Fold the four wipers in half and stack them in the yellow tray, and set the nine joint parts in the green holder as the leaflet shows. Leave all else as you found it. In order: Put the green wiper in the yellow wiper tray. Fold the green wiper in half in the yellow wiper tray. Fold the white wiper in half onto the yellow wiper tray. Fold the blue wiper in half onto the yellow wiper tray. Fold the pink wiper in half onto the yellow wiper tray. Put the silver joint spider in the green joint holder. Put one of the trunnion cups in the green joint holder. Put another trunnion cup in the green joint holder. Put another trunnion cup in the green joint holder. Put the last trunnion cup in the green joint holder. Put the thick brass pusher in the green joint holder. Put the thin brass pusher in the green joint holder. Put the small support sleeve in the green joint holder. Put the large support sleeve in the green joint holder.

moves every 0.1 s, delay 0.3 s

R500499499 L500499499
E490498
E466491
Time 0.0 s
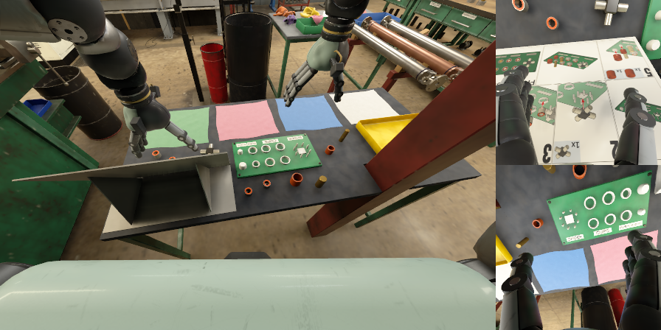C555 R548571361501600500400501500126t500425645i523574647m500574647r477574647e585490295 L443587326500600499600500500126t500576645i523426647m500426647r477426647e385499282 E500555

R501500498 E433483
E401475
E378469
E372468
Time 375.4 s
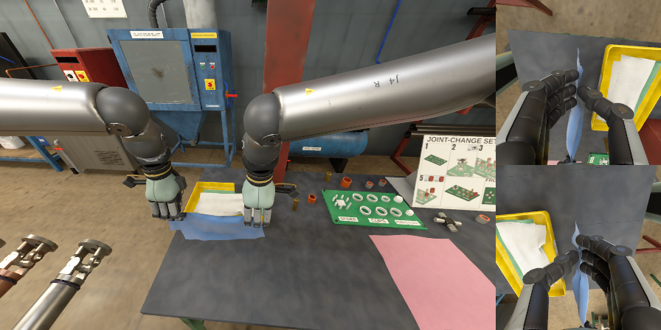C537 R506599321500600500492500400000t500492643i523506646m500510646r477508646e573502295 L447598325500600500507500600000t500507643i523492647m500490646r477492646e385510289 E506537

hold
hold
hold
hold
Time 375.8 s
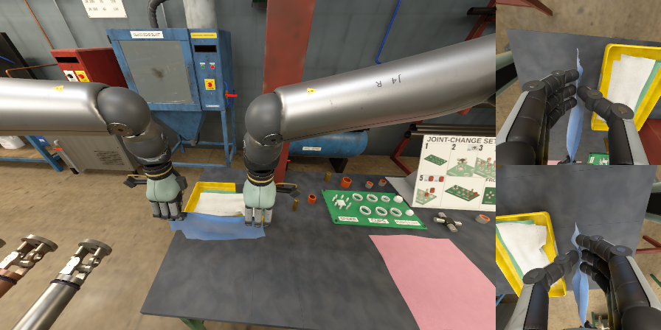C537 R507599321500600500492500400000t500492643i523506646m500510646r477508646e573502295 L448598325500600500508500600000t500507643i523492647m500490646r477492646e386510289 E506537

hold
hold
hold
hold
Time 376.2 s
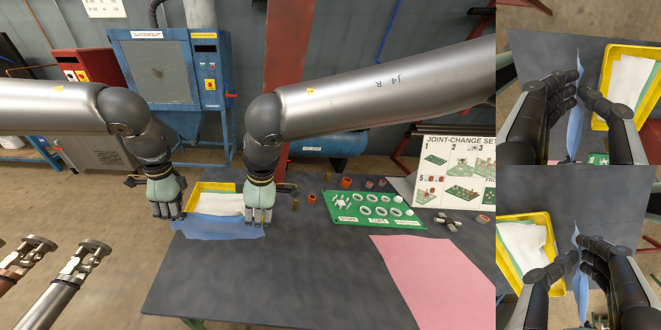C537 R507599321500600500492500400000t500492643i523506646m500510646r477508646e573502295 L448598325500600500508500600000t500507643i523492647m500490646r477492646e386510289 E506537

hold
hold
hold
hold
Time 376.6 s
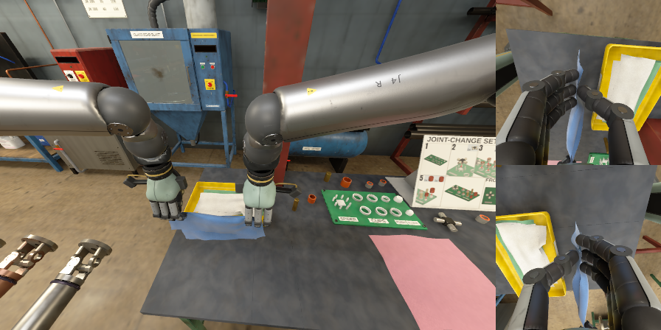C537 R507599321500600500492500400000t500492643i523506646m500510646r477508646e573502295 L448598325500600500508500600000t500507643i523492647m500490646r477492646e386510289 E506537

hold
hold
hold
hold
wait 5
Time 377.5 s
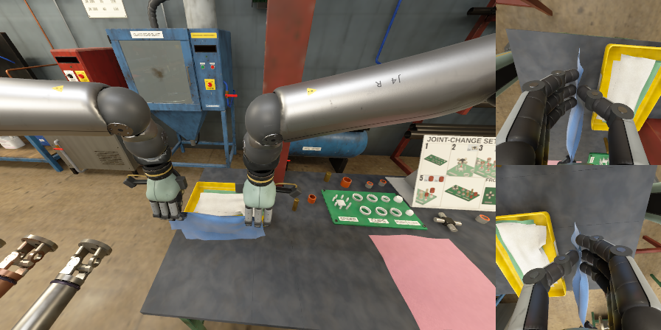C537 R507599321500600500492500400000t500492643i523506646m500510646r477508646e573502295 L448598325500600500508500600000t500507643i523492647m500490646r477492646e386510289 E506537

hold
hold
hold
hold
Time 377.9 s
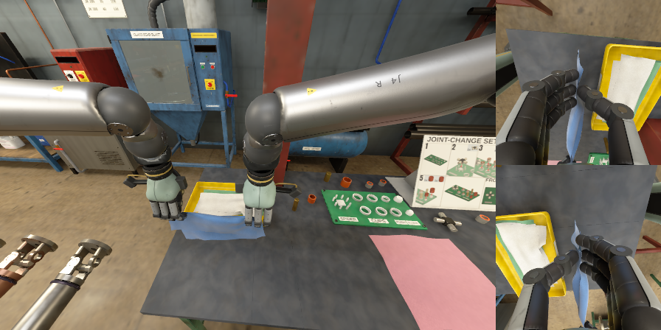C537 R507599321500600500492500400000t500492643i523506646m500510646r477508646e573502295 L448598325500600500508500600000t500507643i523492647m500490646r477492646e386510289 E506537

hold
hold
hold
hold
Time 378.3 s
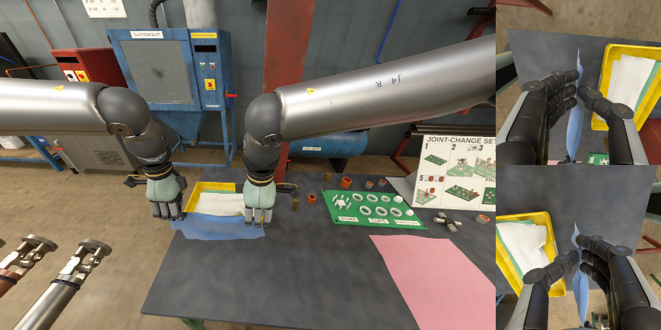C537 R507599321500600500492500400000t500492643i523506646m500510646r477508646e573502295 L448598325500600500508500600000t500507643i523492647m500490646r477492646e386510289 E506537

R501501502 L502497502
R501503505 L502495505
R502505509 L502493509
R502506512e495502503 L502491511
R501506513 L503491512
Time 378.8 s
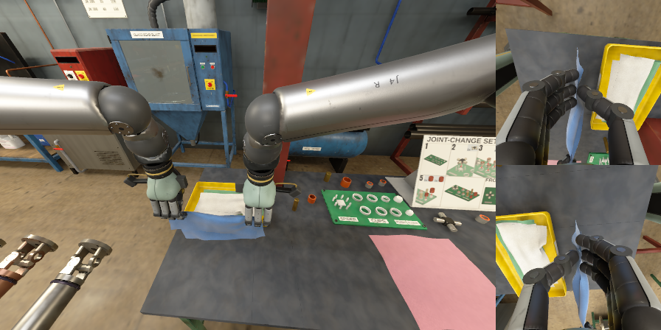C537 R507599322500600500492500400000t500492643i523506646m500510646r477508646e573503295 L448597326500600500508500600000t500507643i523492647m500490646r477492646e386509289 E506537

R501505513 L503493513
R501505512 L502496513
R502504513 L502497513
R502502515 L502499514
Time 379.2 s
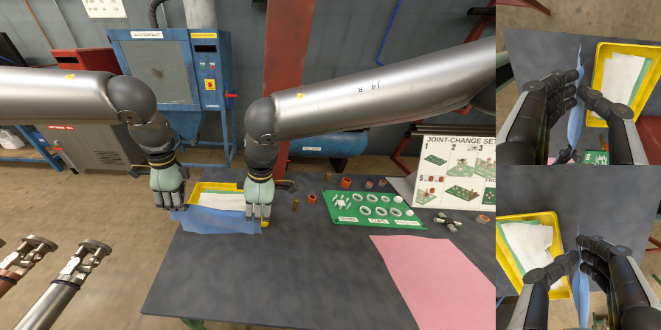C537 R507602327500600500492500400000t500492643i523506646m500510646r477508646e571504296 L448594331500600499507501600000t500507643i523492647m500490646r477492646e388508290 E506537

R502501516 L502500515
R502502516 L502500516501500500500
R502502515 L502500515
R502502513 L502501513
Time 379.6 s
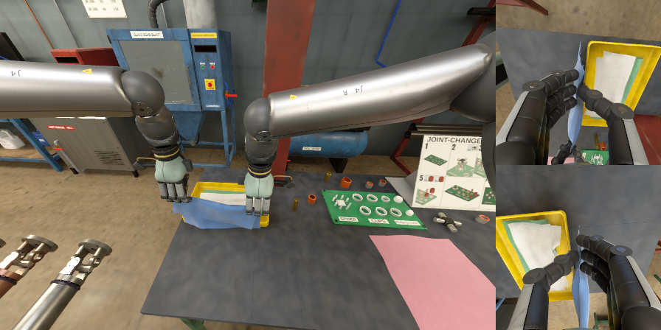C537 R507604335500600500492500400000t500492643i523506646m500510646r477508646e569506298 L449594338500600499508501600000t500507643i523492647m500490646r477492646e393508294 E506537

R502503510 L502501511e510498506
R501507506 L502505507
R501511504 L502510504
R501513503 L501513503
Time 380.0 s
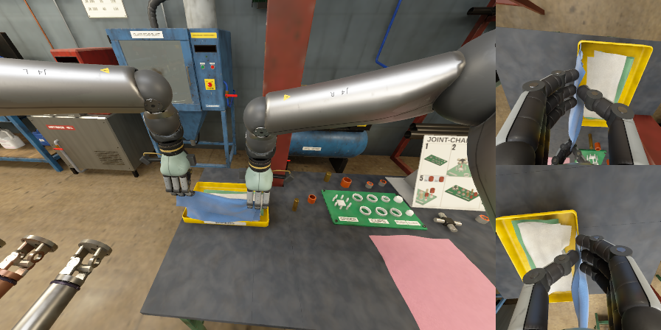C537 R508605340500600500492500400000t500492643i523506646m500510646r477508646e567507299 L450594344500600500507500600000t500507643i523492647m500490646r477492646e395508296 E506537

R501513503 L501514504
R501511506 L501512507
R502508509 L501509510
R502506510 L502507512
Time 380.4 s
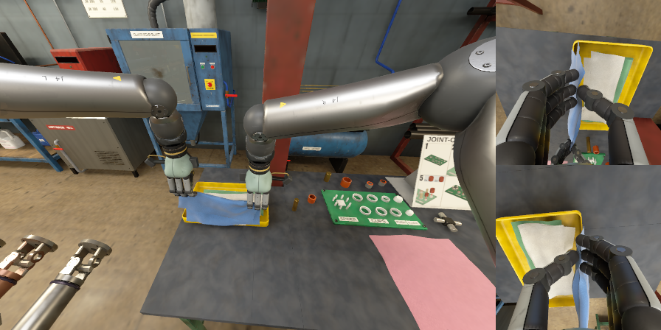C537 R508611343500600500492500400000t500492643i523506646m500510646r477508646e566511302 L450600347500600500507500600000t500507643i523492647m500490646r477492646e397510299 E506537

R502504509 L502507512
R502503507 L502506510
R501502505 L501505509
R501501503 L501504507
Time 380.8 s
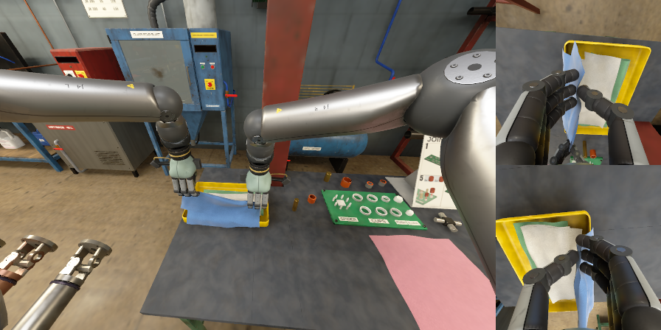C537 R508614347500600500492500400000t500492643i523506646m500510646r477508646e564513303 L450603352500600500507500600000t500507643i523492647m500490646r477492646e399511301 E506537

R501500502 L501503504
L501501501
hold
hold
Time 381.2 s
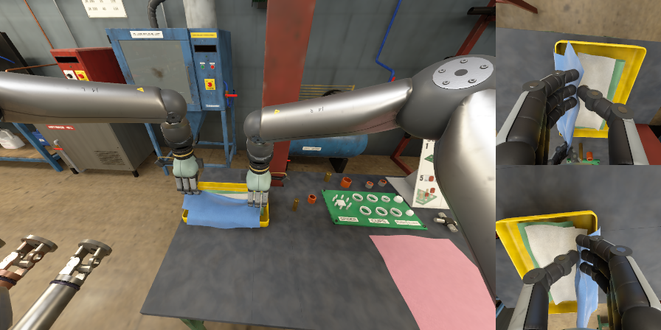C537 R508615350500600500492500400000t500492643i523506646m500510646r477508646e563515304 L450606356500600500507500600000t500507643i523492647m500490646r477492646e401513304 E506537

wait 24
R501500501 L501499502
R502500503 L502500505
R502501505 L502501508
R502501506 L502502510
R502501506 L502502511
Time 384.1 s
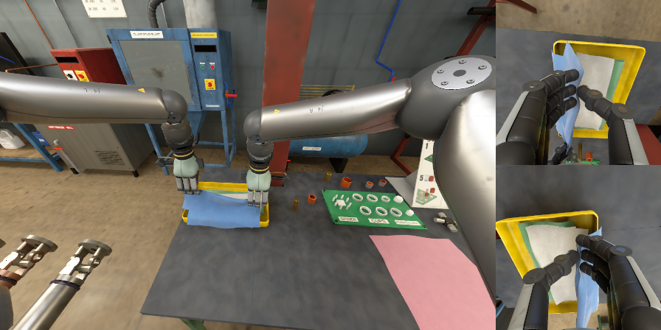C537 R509615350500600500492500400000t500492643i523506646m500510646r477508646e563515304 L451606357500600500507500600000t500507643i523492647m500490646r477492646e402513305 E506537

R501501507 L502502510
R501501507 L502502511
R502501508 L502502511
R502502507 L503501510
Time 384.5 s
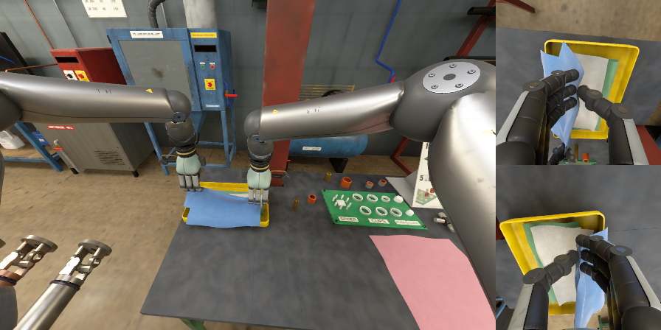C537 R509616353500600500492500400000t500492643i523506646m500510646r477508646e561516304 L451607361500600500507500600000t500507643i523492647m500490646r477492646e405514307 E506537

R502502506 L502501508
R502501504 L502501506
R501500503 L501501504
L501500502
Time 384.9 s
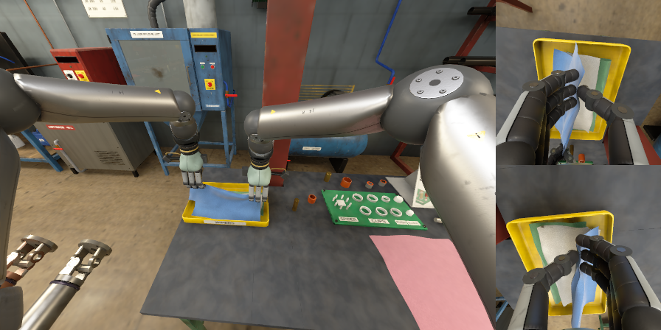C537 R509617357500600500492500400000t500492643i523506646m500510646r477508646e559517305 L452609366500600500507500600000t500507643i523492647m500490646r477492646e408515309 E506537

hold
R501499499
hold
hold
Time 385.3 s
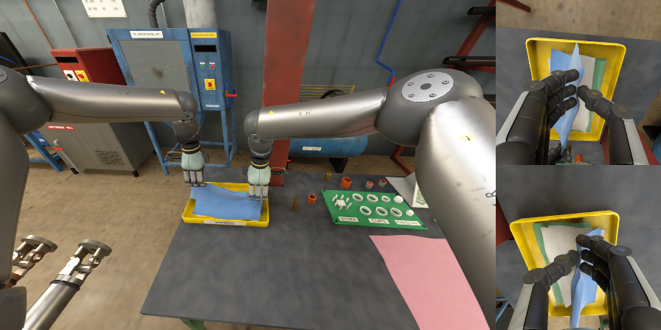C537 R510617358500600500492500400000t500492643i523506646m500510646r477508646e558518306 L452609369500600500507500600000t500507643i523492647m500490646r477492646e410516310 E506537

hold
hold
hold
hold
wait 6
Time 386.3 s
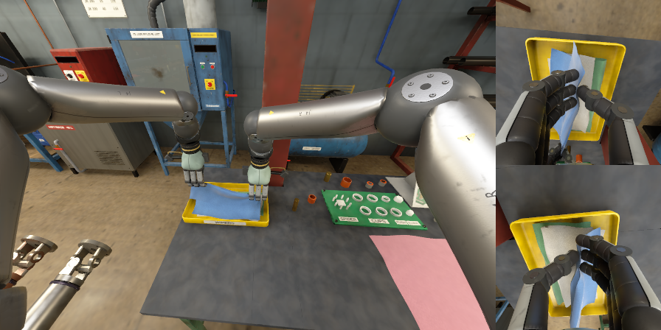C537 R510617359500600500492500400000t500492643i523506646m500510646r477508646e558518306 L452609369500600500507500600000t500507643i523492647m500490646r477492646e410516310 E506537

hold
hold
hold
hold
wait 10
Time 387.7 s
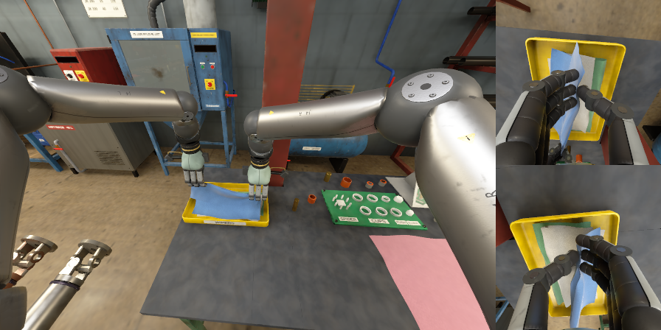C537 R510617359500600500492500400000t500492643i523506646m500510646r477508646e558518306 L452609369500600500507500600000t500507643i523492647m500490646r477492646e410516310 E506537

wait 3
R502499499 L501499496
L501500493
R503498498 L501502491e500498499
L501502489
R503499498 L501502488
R503499497 L501502488
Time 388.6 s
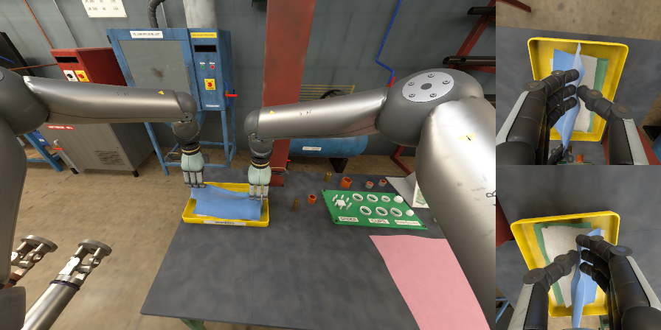C537 R510617359500600500492500400000t500492643i523506646m500510646r477508646e559518305 L452610367500600500507500600000t500507643i523492647m500490646r477492646e409516309 E506537

R503499497 L501502488
L502502487
R502498498 L502502488
R502498498 L502502490
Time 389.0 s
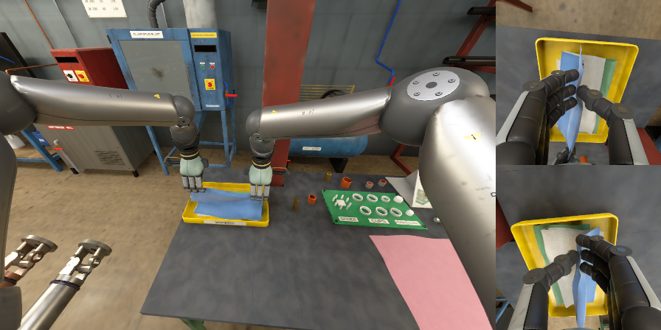C537 R511617358500600500492500400000t500492643i523506646m500510646r477508646e560518305 L452611362500600500507500600000t500507643i523492647m500490646r477492646e406516308 E506537

R502499498 L501501492
R502499498 L501500494
L501499496
hold
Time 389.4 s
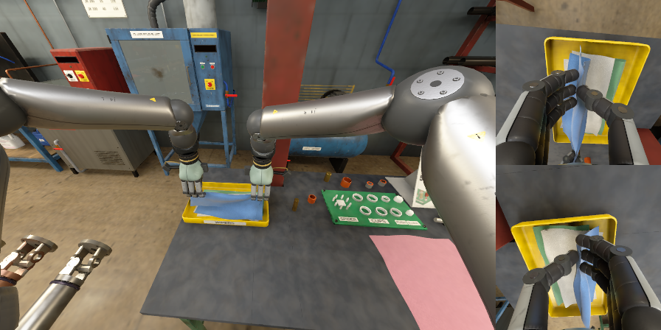C537 R511617358500600500492500400000t500492643i523506646m500510646r477508646e560517305 L453613358500600500507500600000t500507643i523492647m500490646r477492646e404516307 E506537

hold
hold
hold
hold
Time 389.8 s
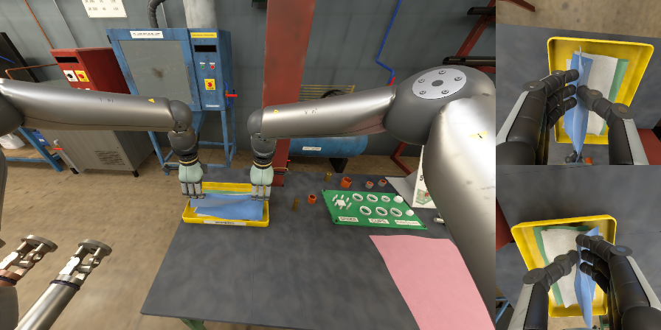C537 R512617358500600500492500400000t500492643i523506646m500510646r477508646e561517305 L452613357500600500507500600000t500507643i523492647m500490646r477492646e403516307 E506537

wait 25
R501501500 L501500501
R500502502 L501502504
R500503504 L500505507
R500504505 L499506509
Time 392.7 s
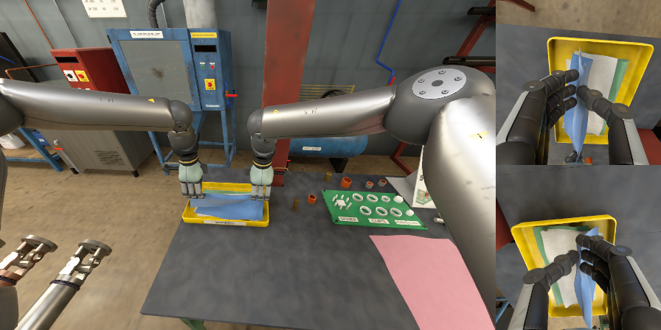C537 R512617358500600500492500400000t500492643i523506646m500510646r477508646e561517305 L453613357500600500507500600000t500507643i523492647m500490646r477492646e403516307 E506537

R500506506499500500500 L500507509499500500500
R500506507 L500508509498500500500
R501506507498500501500 L500509508
R501506507 L501508508499500501500
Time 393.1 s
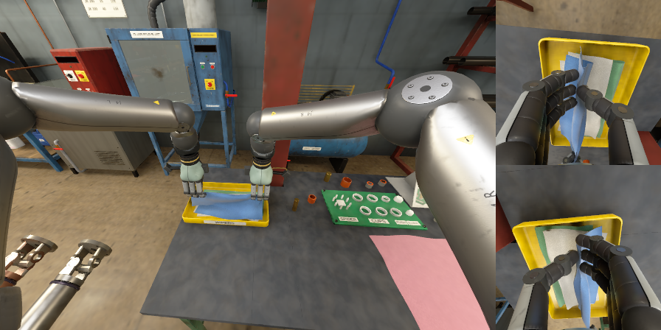C537 R511619360500600500492500400000t500492643i523506646m500510646r477508646e559519306 L452615361500600500507500600000t500507643i523492647m500490646r477492646e405517309 E506537

R501507507499500500500 L501508508499500501500e510512510
R501508507499500500500 L501509508498500500500e509516511
R500507507498500500500 L500509508498500500500
R501507507498500500500 L501509508
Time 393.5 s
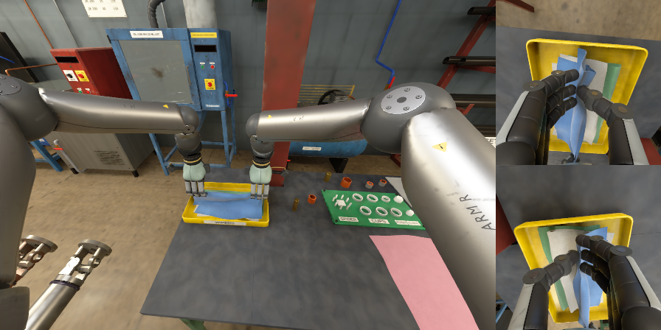C537 R511622364500600497492497400000t500492643i523506646m500510646r477508646e555524308 L452620366500600497508503600000t500507643i523492647m500490646r477492646e410522313 E506537

R501507507498500500500 L501508508498500500500
R502507508498500500500 L502508508498500500500
R502507508498500500500e484521504 L501508508498500500500
R501507507498500501500e483524504 L501508508498500501500
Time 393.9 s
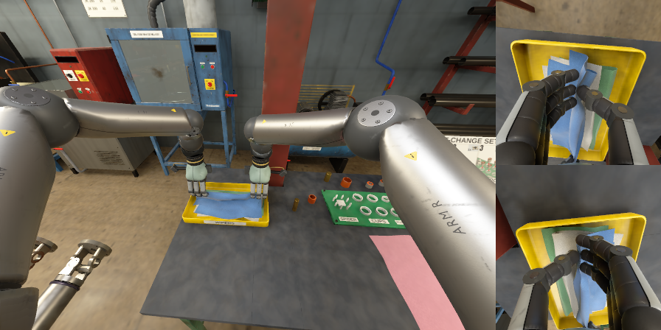C537 R511625367500600494492494400000t500492643i523506646m500510646r477508646e551527309 L452624369500600494508506600000t500507643i523492647m500490646r477492646e412525315 E506537

R501507506498500501500 L501508508498500501500
R502506506498500500500 L502506507498500500500
R501504504 L501504505
R500503502 L500503503499500500500
